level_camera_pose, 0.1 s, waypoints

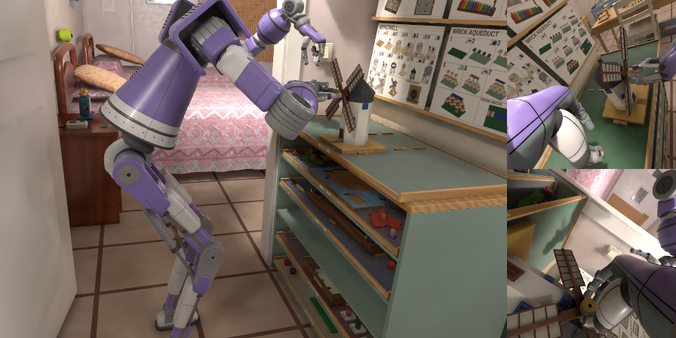R 297 235 1411, 96 3 29, -29 0 96, 18, tips 15 30 124, 24 63 125, 6 63 125, -10 43 56. L 234 151 1624, 0 100 0, -88 0 47, 16, tips 15 -25 124, 15 -69 126, 6 -43 74, -10 -40 66. Base. Camera 1235, 2 35 94, 100 -5 0
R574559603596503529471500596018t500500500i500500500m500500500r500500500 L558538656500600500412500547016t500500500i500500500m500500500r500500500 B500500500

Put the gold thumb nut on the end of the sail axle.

R574559603596503529471500596004t501511497i499496499m501495498 L559538656500600500412500547016t500499500
